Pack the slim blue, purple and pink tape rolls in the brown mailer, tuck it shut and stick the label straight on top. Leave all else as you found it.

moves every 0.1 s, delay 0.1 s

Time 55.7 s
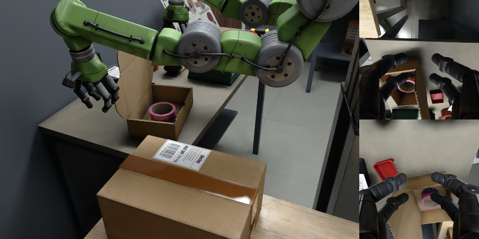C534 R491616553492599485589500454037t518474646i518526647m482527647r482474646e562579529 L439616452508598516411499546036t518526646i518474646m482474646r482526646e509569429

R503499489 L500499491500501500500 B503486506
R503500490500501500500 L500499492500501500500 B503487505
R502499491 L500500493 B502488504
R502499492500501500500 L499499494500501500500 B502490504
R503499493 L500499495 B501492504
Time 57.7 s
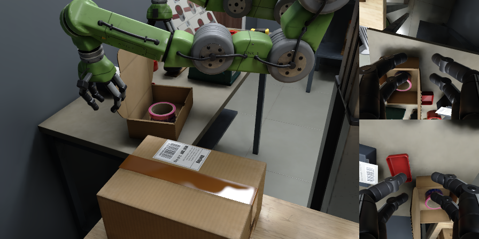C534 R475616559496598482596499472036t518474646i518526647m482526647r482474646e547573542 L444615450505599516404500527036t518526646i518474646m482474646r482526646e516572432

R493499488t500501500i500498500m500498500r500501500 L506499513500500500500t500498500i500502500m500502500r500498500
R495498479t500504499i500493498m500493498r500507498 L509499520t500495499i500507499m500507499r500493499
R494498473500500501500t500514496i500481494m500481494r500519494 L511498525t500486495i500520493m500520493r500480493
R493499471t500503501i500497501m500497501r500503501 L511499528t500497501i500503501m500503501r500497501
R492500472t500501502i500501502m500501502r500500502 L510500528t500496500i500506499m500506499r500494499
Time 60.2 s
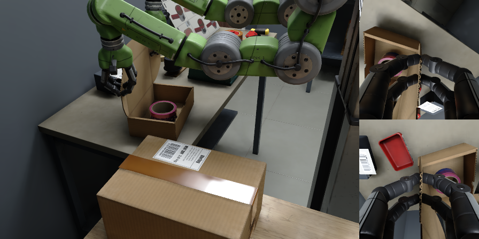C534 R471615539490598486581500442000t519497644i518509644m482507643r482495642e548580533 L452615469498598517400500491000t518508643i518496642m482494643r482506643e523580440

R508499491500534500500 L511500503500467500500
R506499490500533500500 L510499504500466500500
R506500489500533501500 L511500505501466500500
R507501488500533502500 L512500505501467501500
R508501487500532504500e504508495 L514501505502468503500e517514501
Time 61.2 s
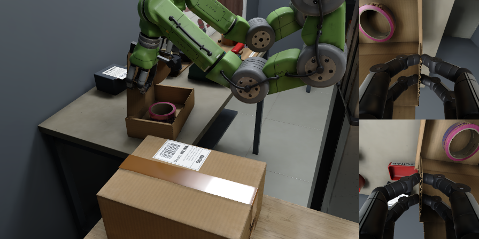C534 R480617529467594508480501402000t519497644i518509644m482507643r482495642e563599524 L465617474468594510467499406000t518508643i518496642m482494643r482506643e542598440

R519514490504510520500 L522514497509489519500
R521517491505505522500 L522515495509495522500
R522520492506502523500 L522517494509498523500
R520522494507500523500 L520519494508499523500
R516522495507500521500 L516519495507500521500
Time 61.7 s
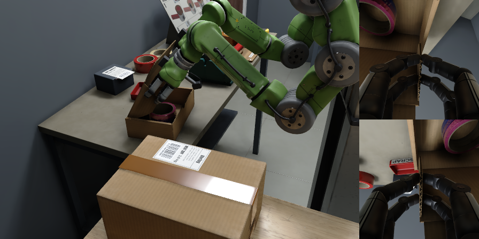C534 R489624525436574519467497406000t519497644i518509644m482507643r482495642e592615523 L475625472435574516480503402000t518508643i518496642m482494643r482506643e569614428

R513521496506500519500 L513518496507500519500
R510519497505499516500 L509516497506500516500
R507516497504499513500 L506513498504501513500i500533476r500464473
R504511498 L503508499502501508500t500478487i500531478m500534475r500465475
L501502499500501504500t500483491i500525485m500527483r500473483
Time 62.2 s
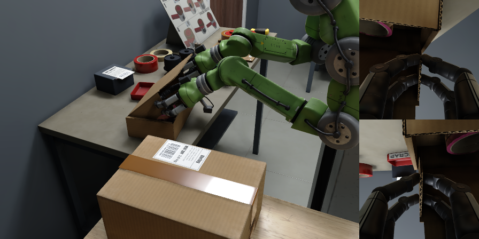C534 R494632524417551524469495405000t519497644i518509644m482507643r482495642e617616531 L480633471417551522478505403000t518508643i518496642m482494643r482507643e591615411

L500499500498502502500t500494497i500509495m500510495r500490495
L499499499496503501500t500501500i500500501m500500501r500499500
L499500499496503501500i500499500m500499500r500501500
L500500499497503501500t500499499i500500499m500500499r500498499
L500500499t500499499i500500499m500500499r500499499
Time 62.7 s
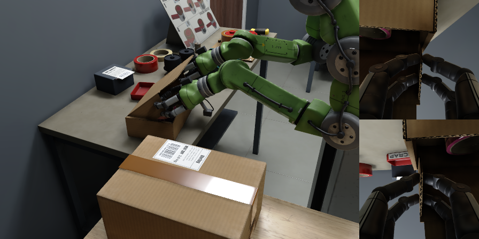C534 R494632524417550524469494405000t519497644i518509644m482507643r482495642e618615531 L480633470416550523474500403001t518511644i518494643m482493644r482510644e592615410

R500503500500500500500 Lt500502500i500497500m500497500r500501499
Lt500511501i500486502m500487502r500511501
Lt500514502i500484503m500485503r500514502
Lt500512502i500487503r500513502
Lt500503501r500506501
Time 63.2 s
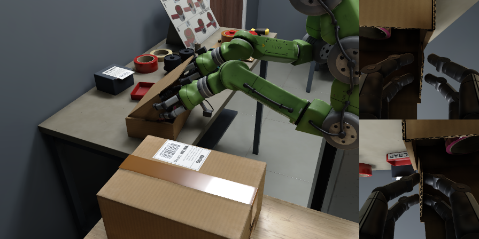C534 R494632523417550524469494405000t519497644i518509644m482508643r482495642e619615532 L480633470417550523473499404024t518522645i518482645m482481645r482520645e593614410

Lt500499501r500502501
hold
Li500499501
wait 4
L501499501
hold
Rt500526481m500465476r500532476
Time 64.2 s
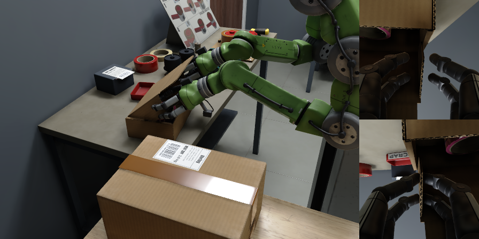C534 R494632523417550524469494405000t519497644i518509644m482508643r482495642e619615532 L480633470417550523473499404030t518523647i518477647m482478646r482524647e593614410

hold
hold
L507496498t500501500i500499500m500499501
L514492495
R500502501 L523486492
L530483490
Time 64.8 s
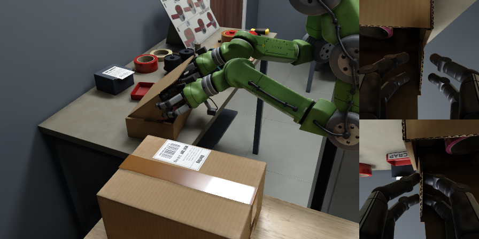C534 R494632523417550524469494405000t519497644i518509644m482508643r482495642e619615532 L484631469417550523473499404031t518524647i518476647m482477647r482524647e595613408

L531482489
L527484487m500499500r500501500
L512488476500498503500
L497489465499496504500t500503500i500498500m500497500r500503500
L490476462492494498500i500497500r500503500
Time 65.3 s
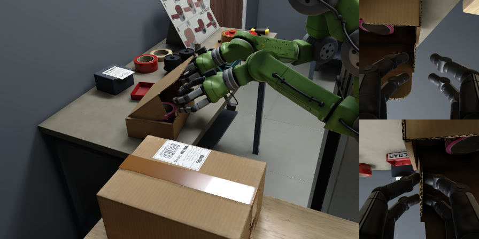C534 R494632523417550524469494405000t519497644i518509644m482508643r482495642e619615532 L496622460415548522474498403032t518524647i518476647m482476647r482524647e603606395

Re500501500 L488460467484494490500r500502500e491504541
L486454479479498485500t500504500i500495500m500496500r500504500
L484458491478503484500t500502500i500497500m500497500r500502500
L480468504480509487500t500506500i500494500m500494500r500506500
L476476513483515490500t500502500i500498500m500498500r500502500
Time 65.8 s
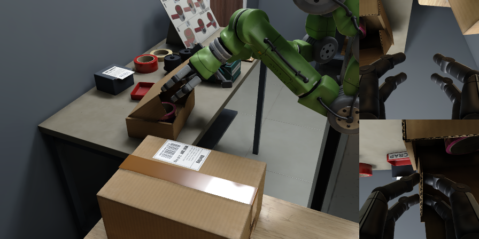C534 R495632523417550524469495405000t519497644i518509644m482508643r482496642e619615532 L490604447426568503473475407042t518529647i518471647m482471647r482528647e595606414

L473481517485518492500t500507500i500493500m500493500r500507500
L473483518486520494500t500502500i500498500m500498500r500502500
L475485520486521495500t500507500i500493500m500493500r500507500
L477487522485521495500t500502500i500498500m500498500r500503500
L482489526485523496500t500507500i500493500m500493500r500508500
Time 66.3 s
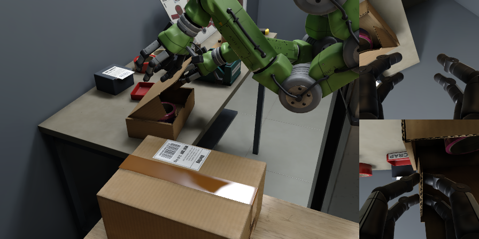C534 R494632523417550524469495405000t519497644i518509644m482508643r482496642e619615532 L476595455438579506440458432055t518536647i518465647m482465647r482535647e569599428

L488493530485526496500t500502500i500498500m500497500r500503500
L496497537484529497500t500507500i500493500m500492500r500507500e478488516
L502500543483532499500t500502500i500497500m500497500r500502500e481493517
L505502547483534499500t500507500i500492500m500493500r500507500e483494519
Rt500521487i500469480m500472484r500526483 L507503545484533499500t500502500i500497500m500498500r500503500
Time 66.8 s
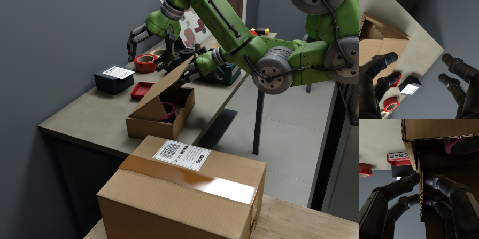C534 R494632523417550524469495405000t519497644i518509644m482508643r482495642e619616532 L472593474449585510414451484068t518542647i518458647m482458647r482542647e555590436

R500501501501499499500t500507497i500488495m500490496r500510496 L509506535487526499500t500507500i500493500m500493500r500508500
R500501501502498499500t500499500i500500501m500500501r500500501 L511510523491518499500t500502500i500497500m500497500r500503500e499501508
R500502501502498499500t500499500i500501500m500501500r500499500e500502499 L514515509496510499500t500507500i500492500m500492500r500508500e504511501
R500501501503497499500t500502499i500499499m500498499r500501499e502498499 L515518500499504499500t500502500i500497500m500497500r500502500e510514494
R501500501503497499500t500502499i500500499m500498499r500500499 L513516496t500507500i500493500m500492500r500507500
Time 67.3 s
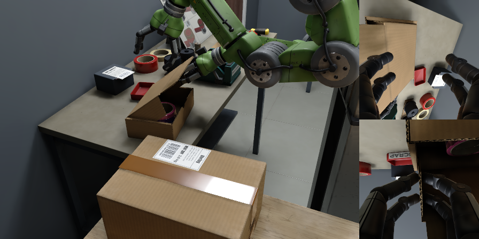C534 R494633524416550524471497404001t518494645i518510645m482511645r482494643e619616531 L477599487455589512414454524083t518550647i518450647m482451647r482550647e552589442

R501501500503497499500t500500499i500502500m500500499r500498500 L510512495t500506500i500494500m500493500r500506500
R501501500t500489500i500510501m500508500r500489502 L506506497
Rt500482500i500516501m500515501r500481503 Li500497499m500497499
Rt500483501i500512501r500484503
Rt500492501i500505501m500507502r500492502 Li500498499
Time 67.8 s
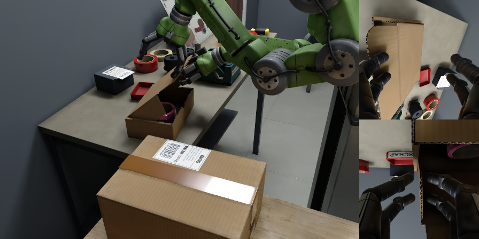C534 R494633524416550522475501403029t518479645i518523646m482522645r482479645e620615531 L480603486456589512414454524096t518556647i518445647m482444647r482556647e556592439

Rm500501501
Rm500499501r500500501 Li500498500
hold
Li500497500
hold
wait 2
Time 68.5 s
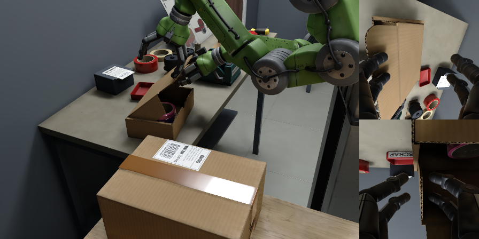C534 R494633524416550522475501403031t518477646i518523646m482523647r482477647e620615531 L480603486456589512414454524097t518556647i518444647m482443646r482556647e556592439

hold
R502498499 L502500499
Li500498499
hold
hold
hold
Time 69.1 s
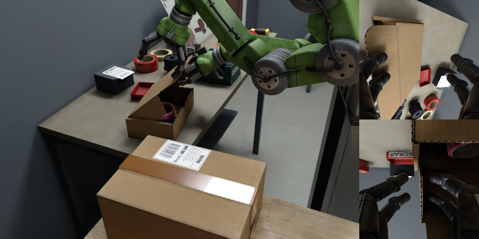C534 R495633524416550522475501403031t518477646i518523646m482523647r482477647e620614531 L480603486456589512414454524097t518556647i518443646m482443646r482556647e556592439

R507496498i500501500m500501500r500499500
R515492495
R525486492 Li500498500
R532483490
R533482491
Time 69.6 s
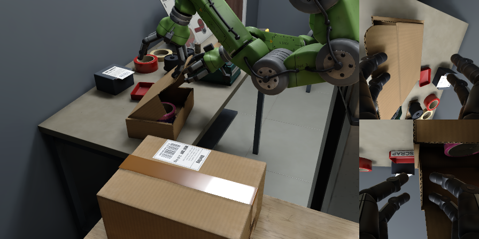C534 R502629522416550522475501403031t518477646i518524646m482524647r482476647e624612535 L480603486456589512414454524097t518556647i518443646m482443646r482556647e556592439

R529484495t500499501
R523490512501500500500 Li500498500
R516496530500500498500t500496500i500503500m500503500r500497500
R506495540498503493500t500497500
R496490541496505489500i500502500 L501500498500500499500t500501500m500499500r500501499
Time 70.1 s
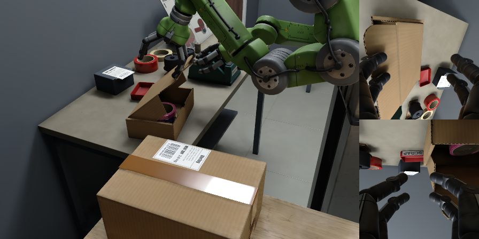C534 R514624530418552523474501403035t518474647i518525646m482525647r482475647e637605540 L480603487456589512414454524098t518556647i518443646m482443646r482556647e556592439

R484488534495505485500t500496500i500504500m500504500r500496500 L502503497500500498500i500498500
R476489525494505483500t500497500i500503500m500503500r500497500 L503508497499500497500t500503500i500496500m500498500r500503500
R470493518493504482500t500494500i500506500m500506500r500494500 L505513498498500496500t500502500
R468496515493503483500t500498500i500503500m500503500r500498500 L508516498498500495500t500502500i500495500m500498500
R467497513493503483500t500494500i500506500m500506500r500494500 L509517498498500494500t500502500i500495500m500498500r500501500
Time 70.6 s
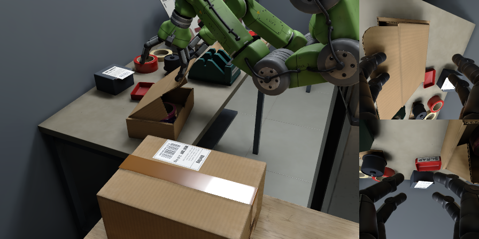C534 R501620545440577522467500406047t518468647i518531647m482531647r482469647e604613522 L483608485461592510412460525102t518559647i518441647m482441647r482559647e557593438

R467498511493503483500t500498500i500503500m500503500r500497500 L509517497498500493500t500502500i500495500m500498500r500502500
R467498509492503483500t500493500i500507500m500507500r500493500 L508518497498500493500t500502500i500495500m500498500
R467499508493502484500t500498500i500502500m500502500r500497500 L507518497499500493500t500502500i500495499m500497500r500503500
R465501506493501484500t500493500i500507500m500507500r500493500 L506518498499500494500
R464504504493499483500t500498500i500503500m500503500r500497500 L505518499498500494500t500502500i500495499m500497500r500503500
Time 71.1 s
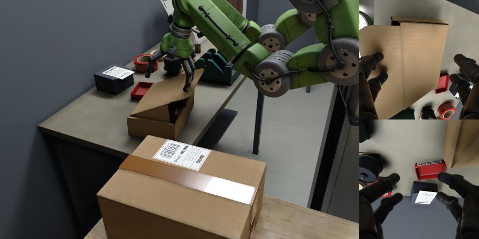C534 R485620549464592515463501407058t518463647i518536647m482536647r482463647e574606527 L486617484472596508408471526109t518562647i518437647m482438647r482562647e557593438

R462507501493497483500t500493500i500508500m500508500r500493500 L504519499498500493500t500502500
R461509497493496483500t500498500i500502500m500502500r500498500 L504519498498500493500t500503500i500496499m500498500r500502500
R462511492494495484500t500493500i500507500m500507500r500493500 L504519498498500494500
R466511487494494486500t500498500i500502500m500502500r500497500 L504519499498500494500t500502500i500497500m500498500r500502500
R472511479495495490500t500493500i500508500m500508500r500492500 L503519499498499494500
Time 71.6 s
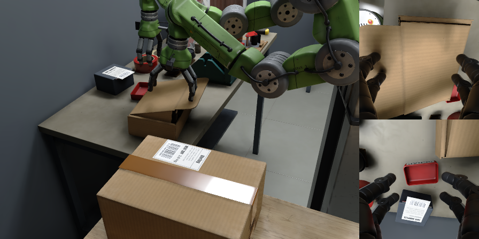C534 R465624546495600503469501405072t518456647i518544647m482544647r482456647e543589532 L488627484484599504405484527117t518565647i518433646m482436647r482564647e555594438

R479510472497497493500t500498500i500503500m500503500r500497500 L503519498498499494500t500501500i500498500m500497500r500502500
R487510463498498496500t500493500i500508500m500508500r500493500 L503519498499500494500i500501501
R493509458t500498500i500502500m500502500r500498500 L504518498499500494500t500501500m500497500r500501500
R497509456t500493500i500507500m500507500r500493500 L503515499499500496500m500497500
R498509459t500498500i500502500m500502500r500498500 L502511499499500497500i500502500
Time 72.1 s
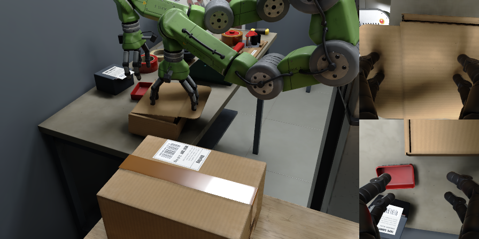C534 R457629529505600499474500404085t518449647i518551647m482551647r482450647e530582527 L490637484496600501404496526120t518567647i518431647m482433647r482567647e553596440

R502510470t500493500i500507500m500507500r500493500 L501506499
R505512481t500499500i500501500m500501500r500499500 L501502500
R509515490t500494500i500506500m500506500r500494500 Lm500501500
R510515495t500499500i500501500m500501500r500498500
R509515498t500493500i500507500m500507500r500493500 Lm500502500
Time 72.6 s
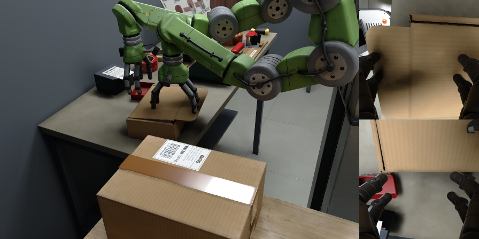C534 R459636517505600499473500404098t518443647i518557647m482557647r482443647e532587521 L490639483499600501403498526119t518567647i518432647m482431647r482567647e552596440

R506515499t500499500i500502500m500502500r500498500
R504512499t500494500i500507500m500507500r500493500
R501508500t500495499i500506499m500506499r500494499
R501504500
Rt500497500
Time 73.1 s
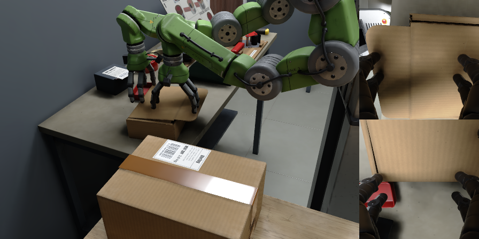C534 R461642516505600499474500404113t518436647i518564647m482564647r482436647e535591521 L490639484498600501403498526119t518567647i518433646m482432647r482567647e552596440

Rm500501500r500499500
Ri500501500
L502500499500501501500
R503499501500502500500 L506505497502502507500
R505499501500503500500 L510510495504503514500
R505499500 L511513495506502518500
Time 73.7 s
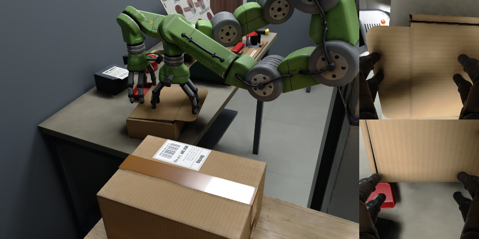C534 R461643517505600498473500404117t518433647i518566646m482566647r482434647e535591521 L490640483495600501404494527119t518567647i518433647m482432647r482567647e554598439

L510513496507501519500
L513515495507500519500
R500500501t500501500 L515514494506500518500i500499500
R497496502 L510509496505500513500
R493491503 L502501500
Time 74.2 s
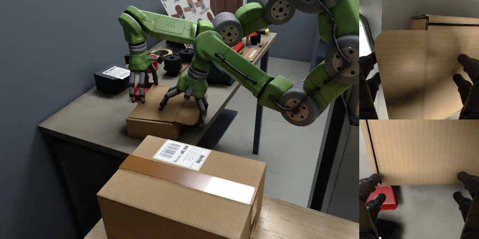C534 R462642517505600498471500404117t518434647i518567646m482566647r482434647e535592521 L496647481463592511412462527119t518567647i518433647m482432647r482567647e574608424

R485494505 L498498501501500502500
R481502508 L498497502
R486513506 L498498502
R496520502 L498498501
R505517499 L498498501
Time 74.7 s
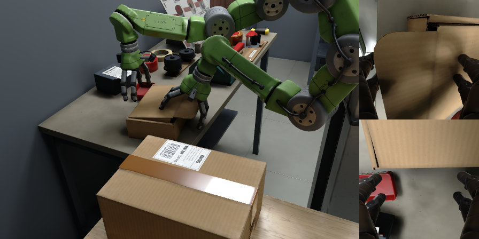C534 R455643519506600498471500404116t518434647i518567646m482566647r482434647e529587522 L495646482458590513414456526119t518567647i518432646m482433647r482568647e576609422

R509508497 L498497501
R507502498 L496497502
L494498502500500501500
L491497503i500501500
L489495504500500501500
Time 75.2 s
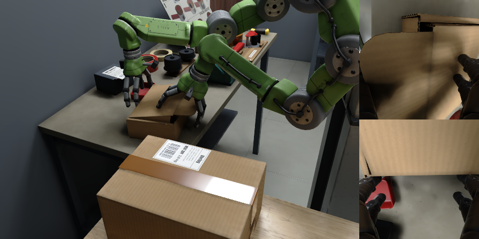C534 R457648518505600499471500404116t518434647i518566646m482566647r482434647e531590521 L493645482458590513414456526120t518567647i518432646m482432646r482568647e574609424

L487493505
Ri500501500 L485493506499500499500i500502501m500503501
Rt501499500i500502500 L483490507498500495500m500505502
L482488507497499491500i500504502m500507503
Ri500503499 L483485507496499489500i500505502m500508503
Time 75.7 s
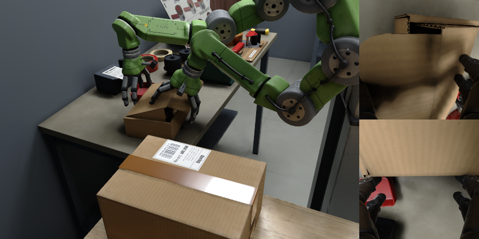C534 R456647519504600499469500405114t518434647i518564647m482566647r482434647e531590522 L487642484459590513414457527124t518570646i518430645m482428645r482569646e569608428

Ri500504499 L486484506496499490500t500496501i500505502r500496501
Ri500505499 L486487505497499492500t500495501m500506502
Rt500501500i500505499 L485492505497499494500i500503501m500505502r500497501
L483497505498499496500r500499500
Ri500505499 L485499505499500497500t500501500r500501500
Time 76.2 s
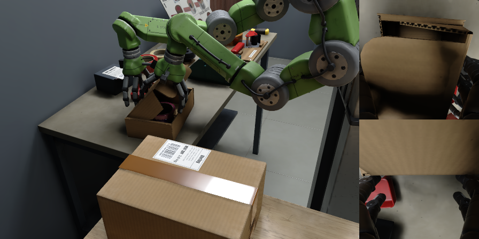C534 R456647519504600498470500405116t519433647i518565647m482566647r482434647e531590522 L479635486472596509409471528116t518566647i518434647m482434647r482567647e555602438

Ri500504498 L499495500500500502500i500501500m500502501r500501500
Ri500504498 L515488495502500507500i500500501m500501501
L529481490504500510500i500499500
L536474487504500512500t500498500i500500499m500498499r500498500
R502499499 L535468487502499508500t500494501i500506501m500504501r500492502
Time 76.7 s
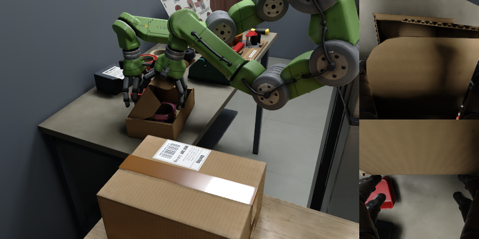C534 R457648519505600498471500404118t519434647i518568646m482566647r482434647e531590522 L481630486466593511411465528117t518567647i518434648m482436648r482567647e559603436

Ri500499501 L528463490t500490502i500511502m500509502r500487503
Ri500498501 L514460495498500496500t500491502i500512502m500512502r500487503
Ri500497501 L502459500497500492500t500492501i500511502m500511501r500488502
L490459504497500490500t500494500i500509500m500509500r500490500
L488468505497500492500t500507498i500491497m500490497r500510497
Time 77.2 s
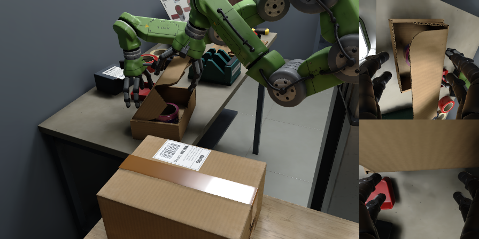C534 R457648518505600499471500404118t519434647i518568646m482566647r482434647e531590521 L492611482464593511411462527094t518556649i518446649m482446650r482554650e564595433

L493483503t500504498i500494497m500493497r500507497
Lt500494499i500506499m500506499r500494499
L503499499t500498500i500497499m500496499r500504499
Li500498499m500499499r500501499
hold
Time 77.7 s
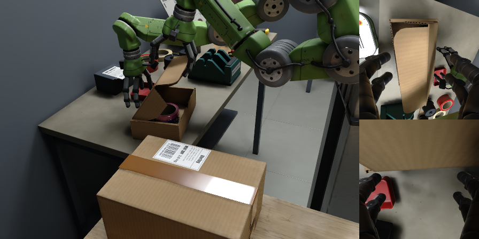C534 R457648518505600498471500404117t519434647i518567646m482566647r482434647e531590521 L489603483471595509409469528092t518554647i518447648m482445648r482555648e557586438

Lt500501499m500500499
L500499500
R500500501 L497496501500500499500
R499500501 L491495503500500498500t500496500i500504500m500503500r500496500
L477497508499500496500t500494500i500506500m500505500r500495500e474493519
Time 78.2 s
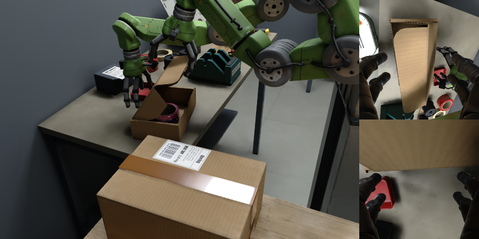C534 R457648518505600498471500404117t519434647i518567646m482566647r482434647e531590521 L488603483471595509409470528098t518557647i518443646m482443647r482557647e557585438

L470499511498500495500t500495500r500495500e467492522
L479499508m500504500e477494515
Lt500496501i500510501m500509501r500490501e493498505
Lt500503500i500501500m500501500r500499500
Lt500501500i500503500m500503500r500497500
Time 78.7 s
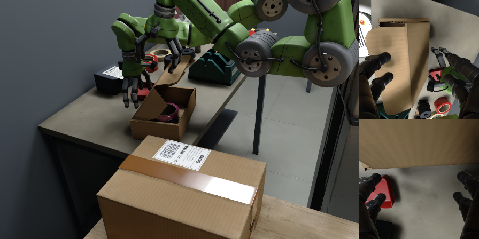C534 R456649519505600498471500404117t519434647i518567646m482566647r482434647e531590522 L478602487477597507407476528085t518551647i518450647m482450647r482550647e546582444

L503499499500500500500t500501500i500496500m500497500r500503500
Lm500498500
R503500497500499500500 L505508498500499500500t500499500
R506500493500498500500 L513520494500497500500
R507499493500498500500 L520529491
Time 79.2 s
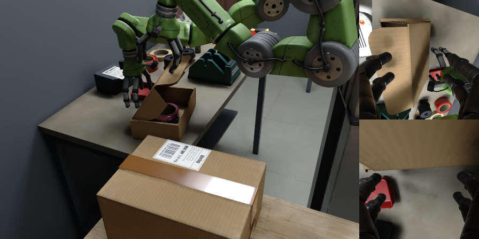C534 R457648518505600498471500404117t519434647i518567646m482566647r482434647e531590521 L479603486477597507407476528086t518551647i518450647m482450647r482550647e547583444

R505498496 L522531492
L519532493e518519487
Re498498500 L515532495499500498500e514517489
Re498497500 L510530497e508515493
L506526499499500498500m500499500
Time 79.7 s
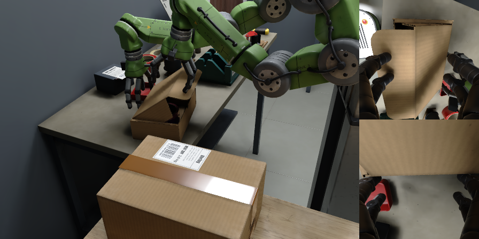C534 R458648516505600499473500404117t519434647i518567646m482566647r482434647e532591521 L489619483478597506406477526086t518551647i518449647m482449647r482550647e557594437

L500521500499500497500m500500499
L495517502499500496500
L489513504498500494500
L485508505498500493500
R501500500 L481506506497500491500i500502500
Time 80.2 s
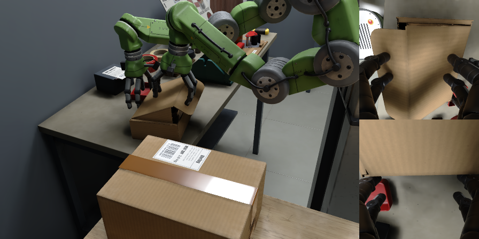C534 R458648516505600499473500404117t519434647i518566646m482566647r482434647e532591521 L488630483485599504405485526088t518551647i518447647m482448646r482550647e555597439

L480507507497500489500i500504500
L485505505498500492500m500504501
L493501502499500497500i500507500
R502499499500499500500 Lm500505501
R503499499 Lm500504501
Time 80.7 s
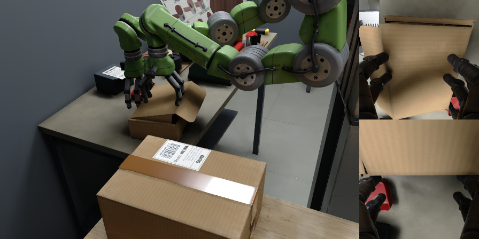C534 R458648517505600498473500404116t519434647i518566646m482566647r482434647e532591521 L480633485501600500404501527089t518551647i518446646m482448646r482550647e542592445

Li500507501
L503496499501500502500i500508501
Ri500501500 L506492498501500504500
L512490497502500506500i500508501m500499500
L519491495503500508500i500506500m500498500
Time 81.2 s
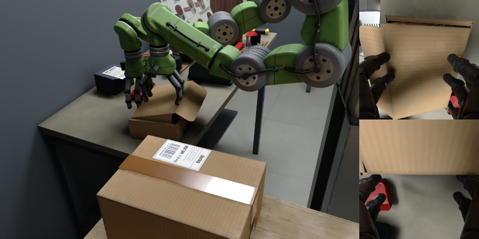C534 R458648517505600498473500404116t519434647i518566647m482566647r482434647e532591521 L481632485498600500404498527086t518551647i518449647m482451647r482550647e544592444

L524493492503500509500i500499500
L526496491503500509500i500496500
L525500492502500509500
L523502493502500508500
L515501496502500506500
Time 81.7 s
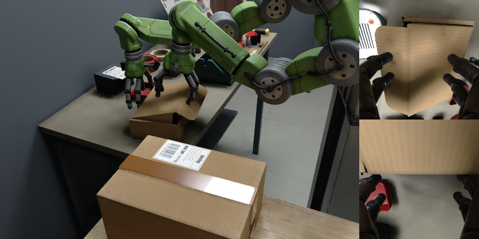C534 R458648516505600498473500404116t519434647i518566647m482566647r482434647e532591521 L492629482482598505405481526084t518551647i518451647m482450647r482550647e559598436

L507501498
hold
Ri500499500
hold
hold
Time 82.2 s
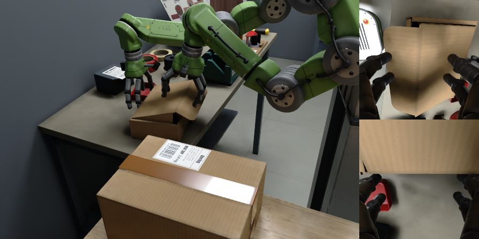C534 R458648516505600498474500404116t519434647i518566647m482566647r482434647e532591521 L495630481476597507407476526085t518551647i518450647m482450647r482550647e564601432

L500506500500500501500
Ri500501500 L499513501501500502500
L497514501501500503500
L495510502501500504500
L494508502501500504500
